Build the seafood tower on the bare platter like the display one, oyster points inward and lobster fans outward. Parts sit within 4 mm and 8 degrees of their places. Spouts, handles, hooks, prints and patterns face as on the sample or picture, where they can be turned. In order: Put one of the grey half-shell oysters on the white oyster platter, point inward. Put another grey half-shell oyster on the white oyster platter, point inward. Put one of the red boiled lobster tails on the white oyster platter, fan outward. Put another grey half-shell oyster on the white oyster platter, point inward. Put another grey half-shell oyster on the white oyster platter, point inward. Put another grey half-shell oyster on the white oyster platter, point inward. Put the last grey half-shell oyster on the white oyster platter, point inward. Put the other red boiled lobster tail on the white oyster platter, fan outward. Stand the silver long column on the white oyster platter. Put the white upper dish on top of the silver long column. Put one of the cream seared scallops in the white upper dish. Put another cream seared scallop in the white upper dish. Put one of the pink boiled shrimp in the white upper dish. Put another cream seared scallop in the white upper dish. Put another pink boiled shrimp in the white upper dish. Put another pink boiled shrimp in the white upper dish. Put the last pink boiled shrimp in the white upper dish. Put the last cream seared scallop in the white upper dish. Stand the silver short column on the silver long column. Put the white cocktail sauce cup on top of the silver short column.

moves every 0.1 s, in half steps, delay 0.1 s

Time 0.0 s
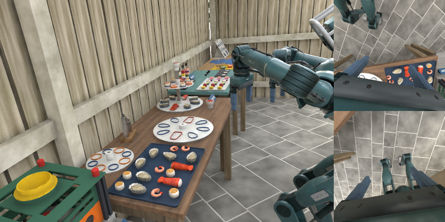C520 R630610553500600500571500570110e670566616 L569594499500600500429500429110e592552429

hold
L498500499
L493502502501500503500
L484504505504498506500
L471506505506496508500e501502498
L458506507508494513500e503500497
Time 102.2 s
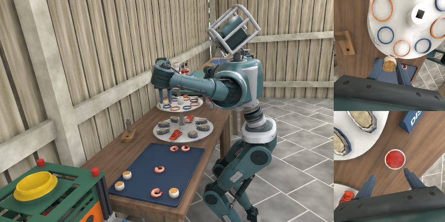C520 R563648687500600500592500539078e637583699 L486608587500600500594500467037e487554515

L499518565502484501500
L499530534502492501500
L498522512
L499510502
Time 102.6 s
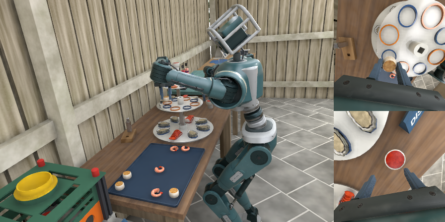C520 R563648687500600500592500539078e637583699 L486612599500600500597500477037e486556524

hold
hold
hold
L498512499
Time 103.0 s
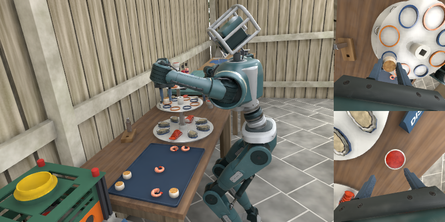C520 R563648687500600500592500539078e637583699 L486613599500600500597500476037e486556524

L499524497
L499530497e497506497
L501530498
L501524498
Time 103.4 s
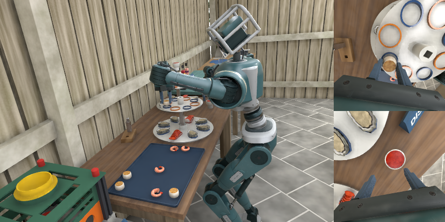C520 R563648687500600500592500539078e637583699 L486619599500600500597500476037e485558524

L500516500
hold
L500502500500500500512
L500502500
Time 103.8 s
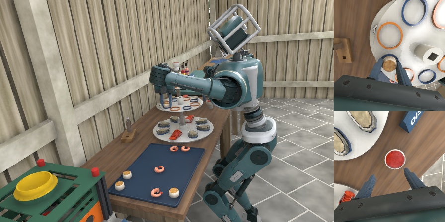C520 R563648687500600500592500539078e637583699 L486621599500600500597500476040e485559524

hold
hold
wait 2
L497480495
L494462485500504500500
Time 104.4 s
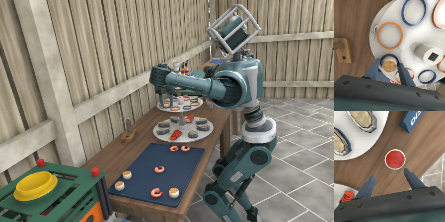C520 R563648687500600500592500539078e637583699 L486621599500600500597500476049e485558523

L482460458500510500500
L468472430500516500504
L461492415500520500500
L460512413500522500500
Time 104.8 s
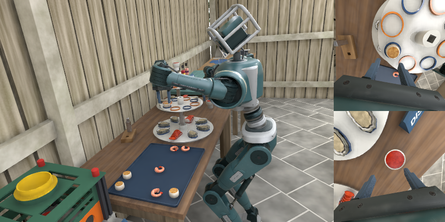C520 R563648687500600500592500539078e637583699 L481613587500600500595500468053e487558510

L460524411500522500500e515524418
L460530411500522500500e520524422
L458532412500522500500e522526427
L460532413498522499500
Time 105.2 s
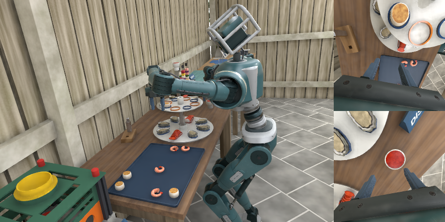C520 R563648687500600500592500539078e637583699 L472619567500600501588500452053e491564492

L461532413497520501500
L460532413499520502500
L460532413500522500500
L460532413500522500500
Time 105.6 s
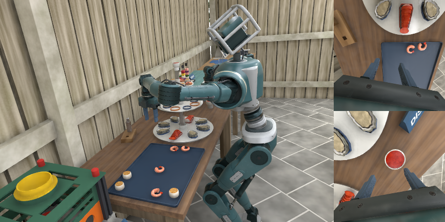C520 R563648687500600500592500539078e637583699 L463626548500600501579501438053e497571478

L460532413499522502500
L461532415499522502500
L461532415498522499500e525516470
L460532413498520499500e523512474
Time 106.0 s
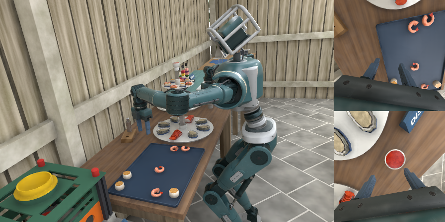C520 R563648687500600500592500539078e637583699 L455633528500600501567500426053e504577470

L459534415499520502500e522510478
L459536415499522502500
L459536415500522500500
L461540415500520500500
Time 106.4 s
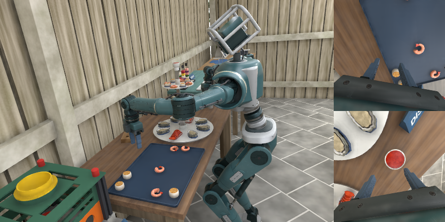C520 R563648687500600500592500539078e637584699 L446641509500600500555500416053e508579466

L462544418499520502500
L466544425499520502500
L474540445499514502500
L485534470499508502500
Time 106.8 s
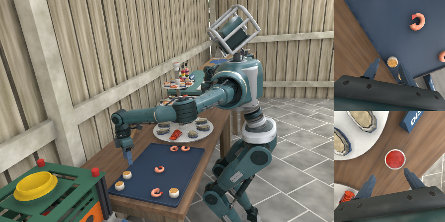C520 R563648687500600500592500539078e637584699 L438651491500600501542501409053e507582466

L494520487
L497508497498502499500
hold
hold
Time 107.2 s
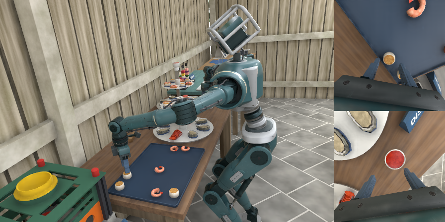C520 R563648687500600500592500539078e637584699 L437655488500600500539500408053e507583466

hold
L500518500
L499538502
L499540502
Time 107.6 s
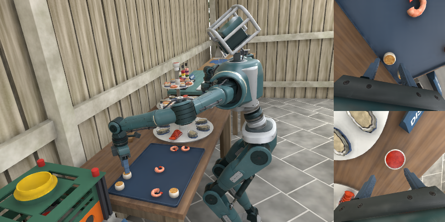C520 R563648687500600500592500539078e637584699 L437657488500600500539500408053e506584467

L498530499
L500516500
hold
hold
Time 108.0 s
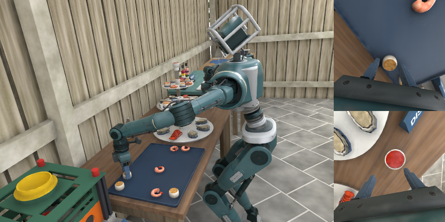C520 R563648687500600500592500539078e637584699 L436663489500600500539500408053e505585468

L500500500500500500484
hold
hold
hold
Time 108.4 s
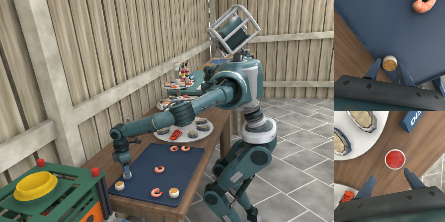C520 R563648687500600500592500539078e637584699 L436663489500600500539500408042e505585468

hold
hold
L503486503500498500497
L505466510
L513446530500496500500
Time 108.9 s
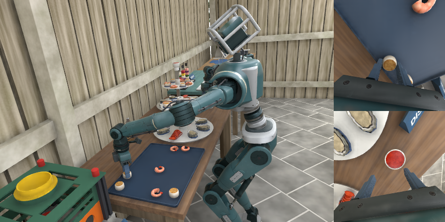C520 R563648687500600500592500539078e637584699 L437661489500600500540500408038e506584467

L525434552500494500500e511478491
L532434568500492500500e508476494
L535440577500490500500
L539446585501490498500
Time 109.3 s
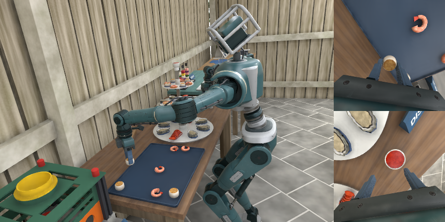C520 R563648687500600500592500539078e637583699 L442647501499600500544500410037e508580466

L540450587501490498500
L540454587500488500500
L540456587500488500500
L542458590501488498500
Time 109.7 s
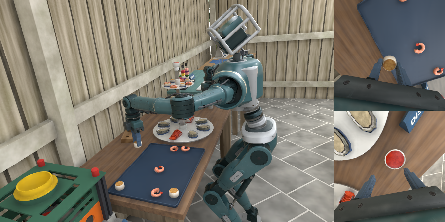C520 R563648687500600500592500539078e637583699 L451636521499600499552500415037e504577469

L542460590503488499500e472476535
L542462590501488498500e473468537
L542462590500488500500
L542462590500488500500
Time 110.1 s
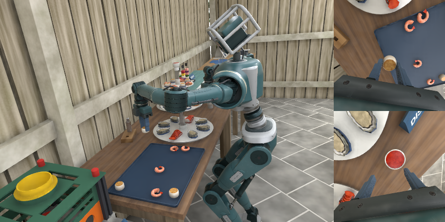C520 R563648687500600500592500539078e637583699 L460627541500600499560500420037e498571478

L542462590503488499500
L542462590501488498500
L542462590500488500500
L541462592500490500500e477460575
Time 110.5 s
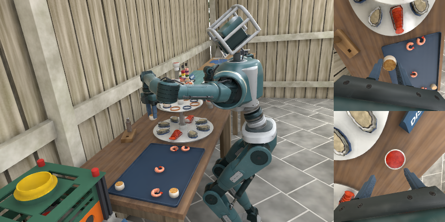C520 R563648687500600500592500539078e637583699 L469618561500600499567500426037e491565492

L542462590500490500500
L540462589502488501500
L540464589503488499500
L541464592501488498500
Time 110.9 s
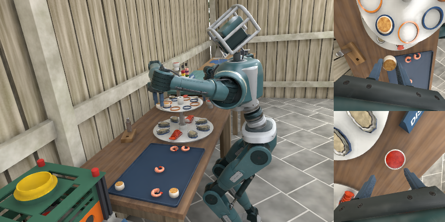C520 R563648687500600500592500539078e637583699 L478610582499600500573500432037e487557509

L542466594500488500500
L542470594502488501500e509470587
L543476592502488501500e515472589
L543484592500488500500e520480593
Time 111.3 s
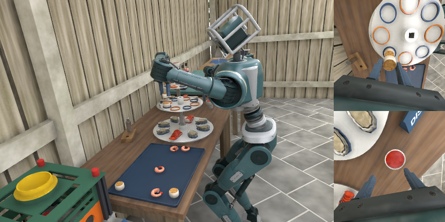C520 R563648687500600500592500539078e637583699 L488603603500600500579500439037e489550530

L542496594500488500500
L540520589500490500500
L535540577502490501500
L520550549
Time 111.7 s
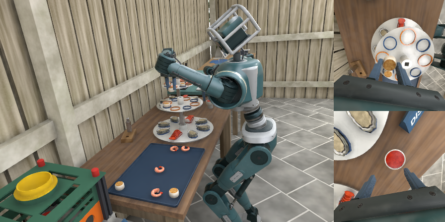C520 R563648687500600500592500539078e637583699 L497604623500600499584500446037e493551550

L508546520
L501528504
hold
L500502500500500500500
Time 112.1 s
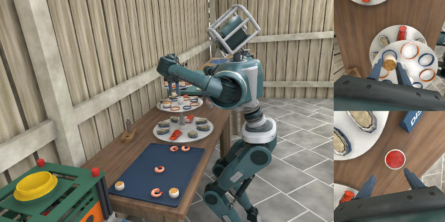C520 R563648687500600500592500539078e637583699 L499612628499600500585501448037e493554553

hold
hold
hold
L500518500
L500534500
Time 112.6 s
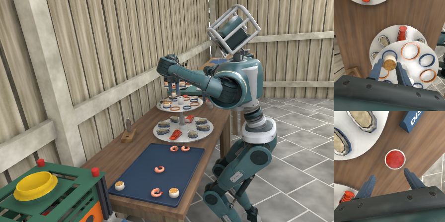C520 R563648687500600500592500539078e637583699 L499614628499600500585501448037e493555553

L500534500
L500524500
L500512500
L500506500500500500512
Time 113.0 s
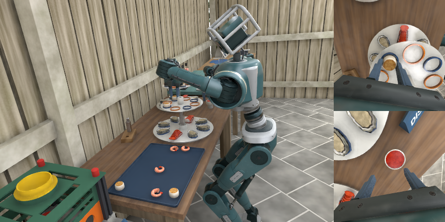C520 R563648687500600500592500539078e637583699 L499620628499600500585501447037e492557553

hold
hold
hold
hold
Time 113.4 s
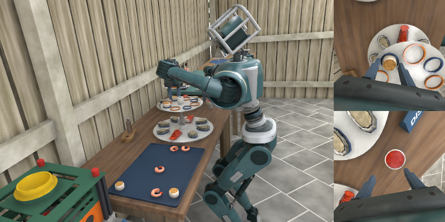C520 R563648687500600500592500539078e637583699 L499620628499600500585500447049e492558553

hold
L501478498
L499454496500498500500
L496430480500496500500
L492422460500492500510
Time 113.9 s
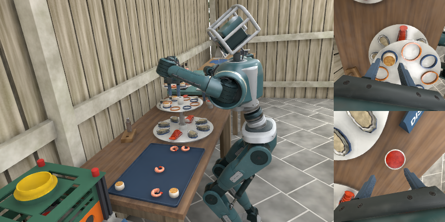C520 R563648687500600500592500539078e637583699 L499611626499600500586500449049e492553551

L486438434500488500500e495462433
L483466412500484500500e489474412
L480496403501482498500e484492402
L480518401499482497500e486504403
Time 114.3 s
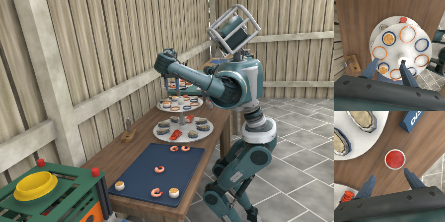C520 R563648687500600500592500539078e637583699 L495602608500600501591501459059e490548532

L480528401498482499500
L482532403498482499500
L481534405500482500500
L480534403500482500500
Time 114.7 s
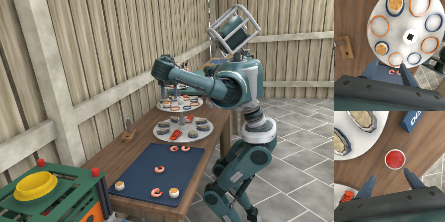C520 R563648687500600500592500539078e637583699 L491609586500600501596501472059e489552510

L480534403498482499500
L482534403498484499500e522526408
L481534405498484499500e529528406
L482532403500482500500e536534411
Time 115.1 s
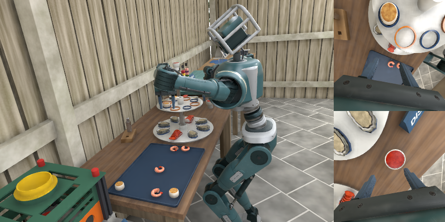C520 R563648687500600500592500539078e637583699 L487617564500600500599500485059e494559489

L482532403500482500500
L481532405500482500500
L481534405498482499500
L479536404498482499500
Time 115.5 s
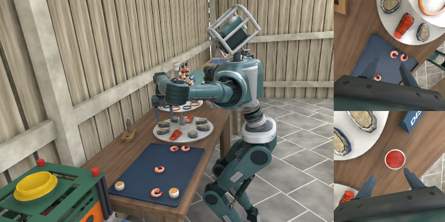C520 R563648687500600500592500539078e637583699 L483624542500600501600500499059e505569470

L479536404500482500500
L481538405500482500500
L480542407497484501500
L482544410497484501500
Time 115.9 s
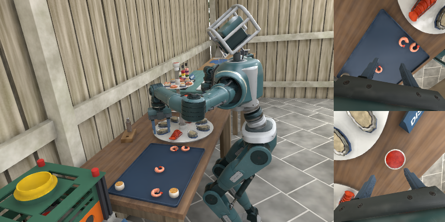C520 R563648687500600500592500539078e637583699 L478633521500600500599500513059e519580457

L481548411500484500500
L482554414500484500500
L484562423500486500500
L484568434499488502500
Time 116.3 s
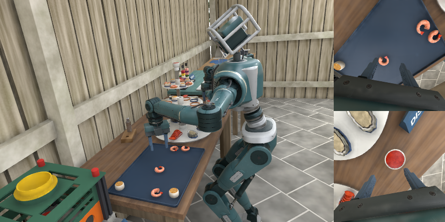C520 R563648687500600500592500539078e637583699 L475645502500600501597499524059e531587452

L490560454497492501500e521512494
L496546480498496499500e504508499
L497524495500498500500
L498508499
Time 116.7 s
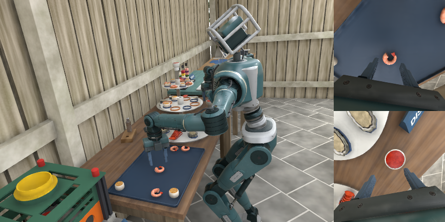C520 R563648687500600500592500539078e637583699 L474656496500600500596500528059e533588451

hold
hold
L500500500
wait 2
L502520501
L504538501
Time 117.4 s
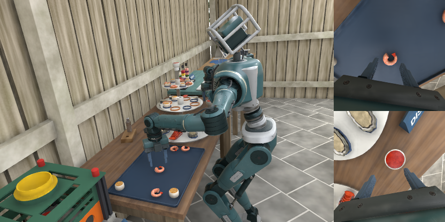C520 R563648687500600500592500539078e637583699 L474656496500600500596500528059e532588451

L502538501
L500530500
L500516500
hold
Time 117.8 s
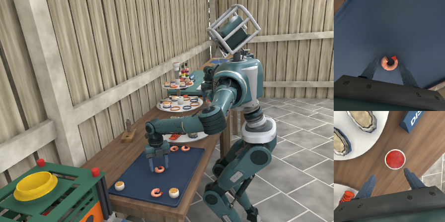C520 R563648687500600500592500539078e637583699 L474664496500600500596500528059e531588452

L500500500
L500500500500500500482
hold
hold
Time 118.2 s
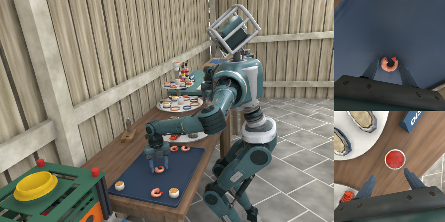C520 R563648687500600500592500539078e637583699 L474664496500600500596500528046e531588452

hold
hold
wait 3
L501484504500498500497
L504466512500496500500
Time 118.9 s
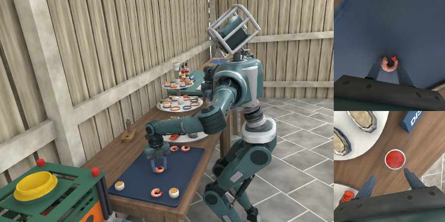C520 R563648687500600500592500539078e637583699 L474664496500600500596500528042e531588452

L509446530500492500500
L515432551500488500500
L521430570500484500500
L523438582500480500500
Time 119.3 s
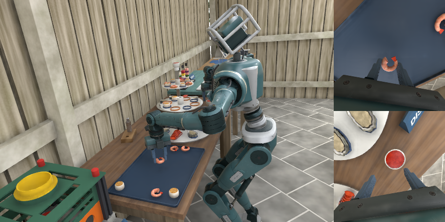C520 R563648687500600500592500539078e637583699 L476651504500600500593500536041e529586452

L524444586500480500500
L525446589501480498500
L525448590501478498500
L524448592501476498500
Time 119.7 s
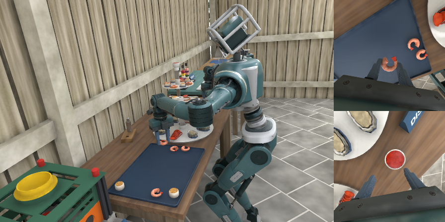C520 R563648687500600500592500539078e637583699 L482638524500600500587500550041e516579459

L525450590501478498500
L525450589500478500500
L525448590500478500500e443446570
L525448590500478500500e449442576
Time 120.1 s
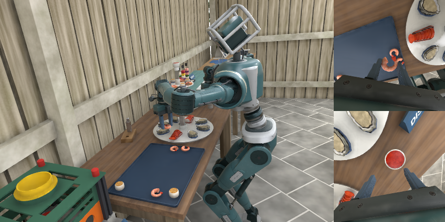C520 R563648687500600500592500539078e637583699 L487627545500600499577501564041e502568474

L525450590500476500500e457444578
L525450590503476499500e465446585
L525450590503478499500
L524450592500478500500
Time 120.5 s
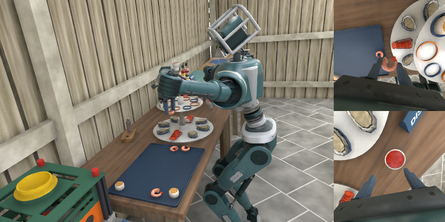C520 R563648687500600500592500539078e637583699 L492617562500600500566500575041e495559487

L524464592500478500500
L523482588502480501500
L515512558502486501500
L506534525
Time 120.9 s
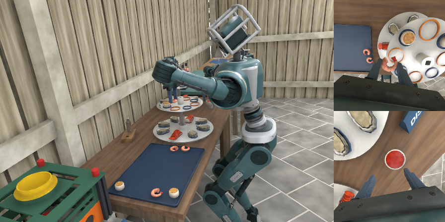C520 R563648687500600500592500539078e637583699 L497609585499600500552501586041e490550511

L502528507501498498500
hold
L500502500
hold
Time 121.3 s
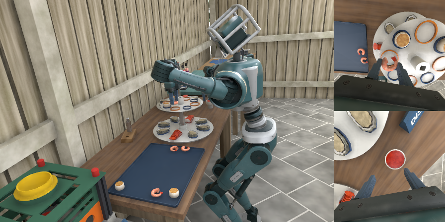C520 R563648687500600500592500539078e637583699 L498614586500600500550500587041e489552512

hold
hold
L501518498
L501536498
L500536500e496508505
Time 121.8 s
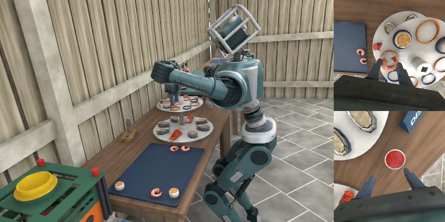C520 R563648687500600500592500539078e637583699 L498618586500600500550500586041e488553512

L502524501
L502512501
L500504500500500500512
L498502499
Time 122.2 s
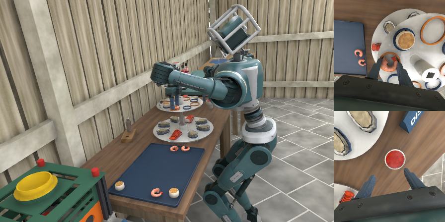C520 R563648687500600500592500539078e637583699 L498621586500600500550500586041e488554513

hold
L500500500
hold
hold
L497480495
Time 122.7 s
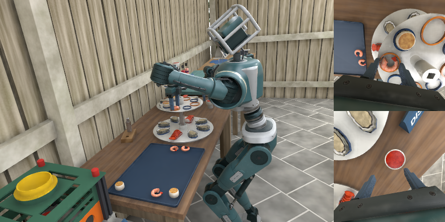C520 R563648687500600500592500539078e637583699 L498621586500600500550500586053e488554513

L492460487
L477454461502498501500
L463462435
L454480417500498500500
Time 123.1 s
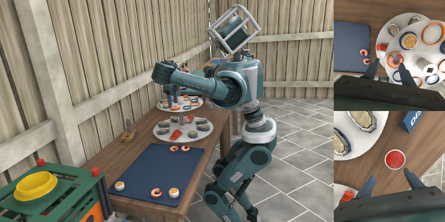C520 R563648687500600500592500539078e637583699 L493613578500600501549500587053e491553502

L449498413
L449514413498496499500e526526422
L451520414
L451524414499496502500
